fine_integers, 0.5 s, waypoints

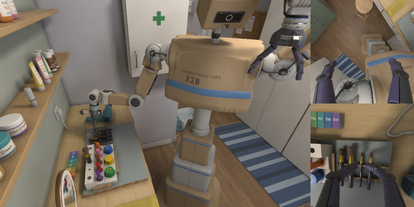R 208 -646 877, 19 -5 -98, -77 -63 -12, 19, tips 0 -18 146, 0 17 147. L 170 227 1387, 0 0 -100, 0 -100 0, 126, tips 0 75 146, 0 -74 147. Base. Camera 844 52 1620, -78 -32 -54, -38 93 -1
20753,-64610,87738,-27867,13360,-3027,1884,0,-1824,14589,0,1719,14690,16964,22708,138712,31386,3,-30,12610,0,7457,14601,0,-7408,14653,0,0,0

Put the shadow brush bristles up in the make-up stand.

18363,-66702,86289,-26485,12584,-589,1906,0,-1778,14654,0,1755,14701,16939,22650,138708,31399,2,-39,12610,0,7457,14601,0,-7408,14653,7,6,5
